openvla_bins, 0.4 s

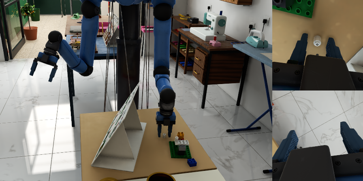R -505 -74 1477, -32 95 -6, -95 -32 0, 94. L 147 228 1451, -3 91 42, -100 -1 -5, 42. Base. Camera 825, 2 -91 -41

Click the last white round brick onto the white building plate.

128 128 128 128 128 128 255 128 131 129 127 128 128 6 128 128 128
